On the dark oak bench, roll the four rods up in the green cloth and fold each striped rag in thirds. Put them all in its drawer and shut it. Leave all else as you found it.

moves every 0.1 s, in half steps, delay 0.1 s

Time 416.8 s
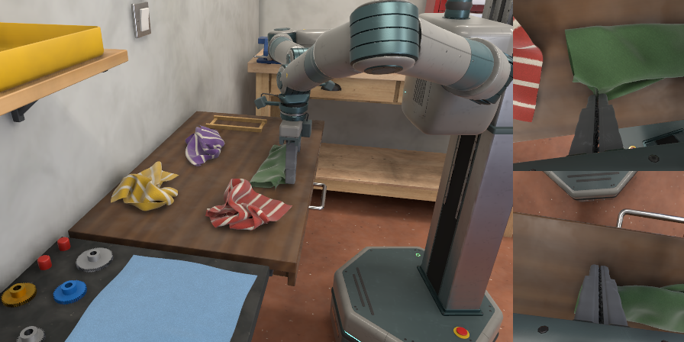C526 R530628543500600500479500402002e523563627 L522628491500600500521499598002e550526419

R505476502 L500474500
R499472503e499478498 L494472500
R491466504 L486466502
R483462507 L480464504
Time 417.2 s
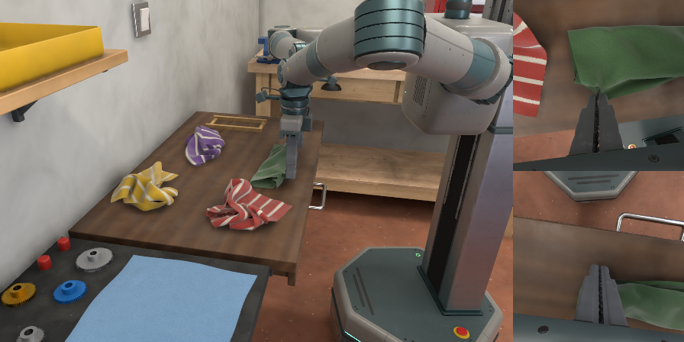C526 R531625543500600500479500402002e523561627 L522624491500600500521500598002e552524418

R477460507 L472460505
R473460509 L470460506e495480513
R473460509 L468462507
R473462509 L468464507
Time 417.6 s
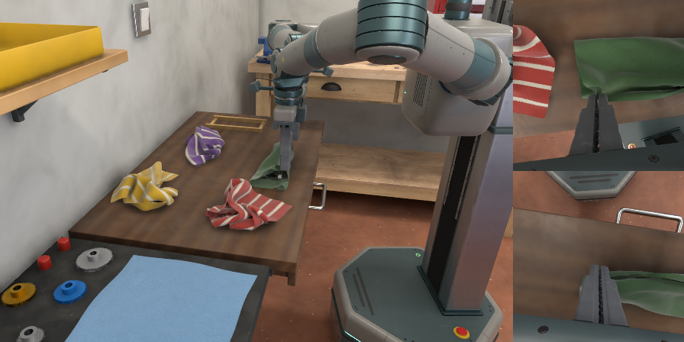C526 R527618544500600500480500402002e523555629 L517618491501600500521499598002e552520420

R479468507 L474470505
R483474505 L478474505
R489482505 L488482503
hold
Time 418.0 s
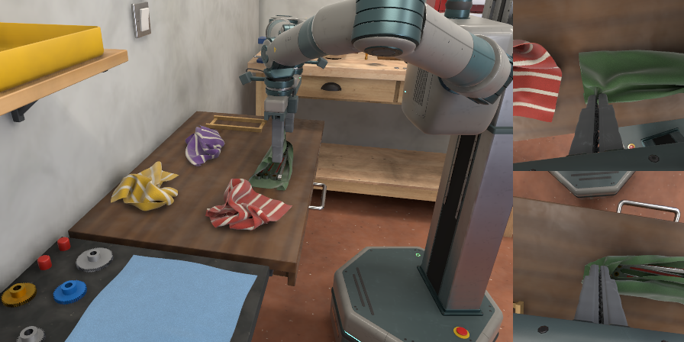C526 R523613545500600500479500402002e524552629 L512613492501600500521499598002e551519421

hold
hold
R503498501
hold
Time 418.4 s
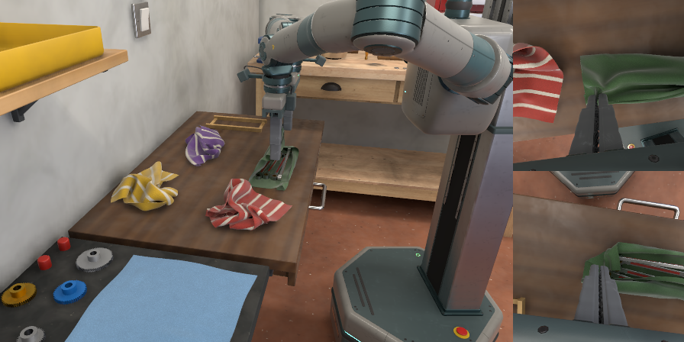C526 R523612545500600500479500402002e524552630 L512612492500600500521499598002e551519421

hold
hold
hold
hold
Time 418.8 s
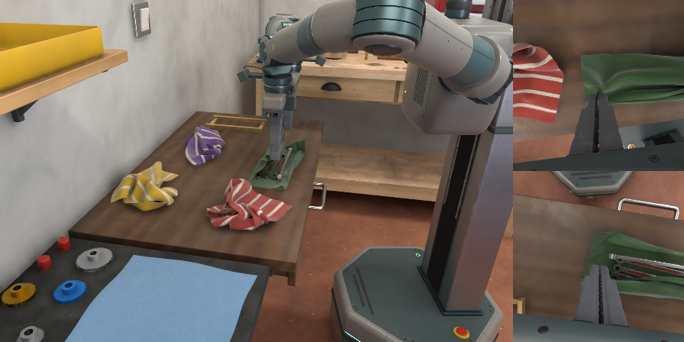C526 R523612545500600500479500402002e524552629 L512612492500600500521500598002e551519421

hold
hold
R493494503499500498500 L493494503499500498500
R483488505 L483488505
